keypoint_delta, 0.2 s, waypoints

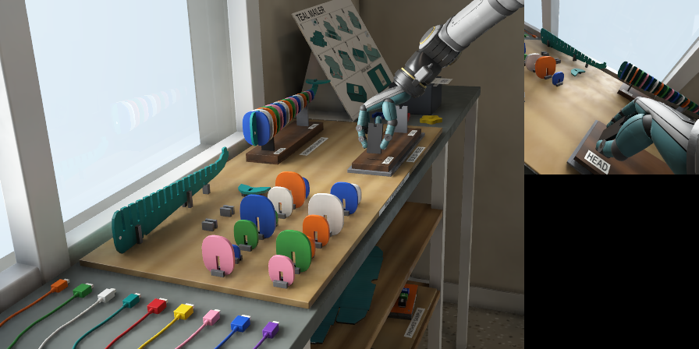R 190 392 1241, -15 93 -33, -90 1 43, 13, tips 13 21 104, 12 56 105, 5 37 53. Base. Camera 457, -2 34 94, 100 6 0

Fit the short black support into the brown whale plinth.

R504510513488500506511499494t501515496i502486496m500500500 B500500500
